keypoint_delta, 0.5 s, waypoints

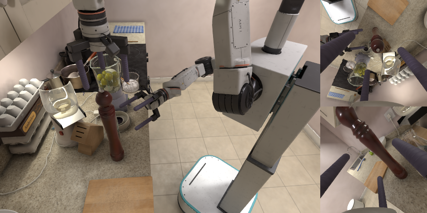R -107 516 531, -70 0 -71, -71 -6 70, 116. L -161 302 474, 0 100 0, -64 0 -77, 116. Camera 727, 1 66 75, 100 -2 0

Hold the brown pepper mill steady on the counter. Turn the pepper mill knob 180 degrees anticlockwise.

R514501514500497500500499499 L504482499500500502500500501
